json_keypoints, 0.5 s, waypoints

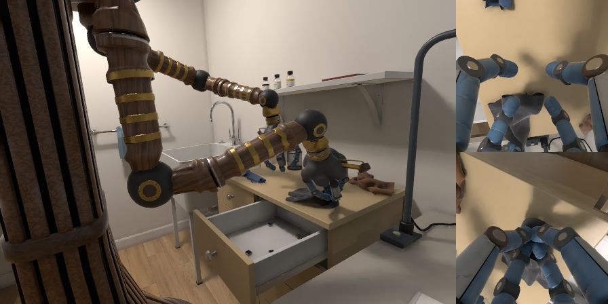R 623 -330 204, 52 15 -84, -76 52 -38, 4, tips 0 -11 180, 10 -1 180, -2 13 181, -11 2 183. L 667 -62 246, 14 -10 -98, 72 70 3, 60, tips 0 39 179, 40 0 179, 0 -40 179, -40 0 179. Base. Camera 0 -781 494, 48 86 -18, 86 -50 -7
{"right": {"points": [559.9, -348.3, 304.4, 632.0, -336.5, 208.4, 613.4, -323.7, 199.1], "thumb": [0.0, -11.3, 180.1], "index": [9.8, -1.3, 179.5], "middle": [-1.9, 12.7, 180.7], "ring": [-11.0, 2.3, 183.4]}, "left": {"points": [649.5, -49.7, 363.8, 695.1, -34.5, 246.8, 638.1, -90.0, 244.5], "thumb": [0.0, 39.3, 178.5], "index": [39.9, 0.0, 178.9], "middle": [-0.1, -39.9, 179.1], "ring": [-39.6, 0.1, 178.8]}, "base": [0.0, 0.0, 0.000]}

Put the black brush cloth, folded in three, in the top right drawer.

{"right": {"points": [585.3, -320.4, 293.9, 643.5, -316.4, 188.5, 628.4, -304.8, 182.5], "thumb": [0.0, 3.7, 171.4], "index": [-9.8, 0.5, 167.5], "middle": [-0.1, -10.3, 166.5], "ring": [16.0, 0.3, 167.6]}, "left": {"points": [649.7, -49.6, 363.7, 695.2, -34.4, 246.7, 638.1, -89.9, 244.4], "thumb": [0.0, 38.9, 178.5], "index": [39.3, 0.0, 179.2], "middle": [-0.1, -40.2, 179.2], "ring": [-40.0, 0.1, 178.9]}}
